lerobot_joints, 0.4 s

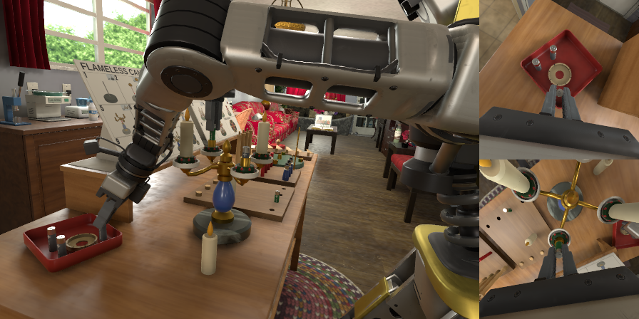R joints 105 20 -94 76 -77 95 -109, 505 -81 247, 0 0 -100, 26 97 0, 13. L joints 97 20 -125 74 -107 54 86, 620 170 65, 47 17 -87, 34 -94 0, 13. Torso joints 381. Base. Camera 186 566 340, 34 -91 -24, -93 -36 7
{"right_j1.pos": 104.9, "right_j2.pos": 20.3, "right_j3.pos": -93.8, "right_j4.pos": 75.7, "right_j5.pos": -76.6, "right_j6.pos": 94.9, "right_j7.pos": -109.5, "right_grip.pos": 12, "left_j1.pos": 97.1, "left_j2.pos": 19.9, "left_j3.pos": -125.0, "left_j4.pos": 73.6, "left_j5.pos": -107.2, "left_j6.pos": 54.3, "left_j7.pos": 86.1, "left_grip.pos": 12, "t1.pos": 381.2, "forward.pos": 0.0, "left.pos": 0.0, "turn_left.pos": 0.0}

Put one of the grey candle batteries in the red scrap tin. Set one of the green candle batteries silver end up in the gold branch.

{"right_j1.pos": 104.1, "right_j2.pos": 20.5, "right_j3.pos": -94.1, "right_j4.pos": 76.3, "right_j5.pos": -77.2, "right_j6.pos": 94.1, "right_j7.pos": -109.3, "right_grip.pos": 0, "left_j1.pos": 95.0, "left_j2.pos": 20.3, "left_j3.pos": -122.9, "left_j4.pos": 72.8, "left_j5.pos": -109.3, "left_j6.pos": 55.0, "left_j7.pos": 85.9, "left_grip.pos": 0, "t1.pos": 380.2, "forward.pos": 0.1, "left.pos": 0.0, "turn_left.pos": 0.0}
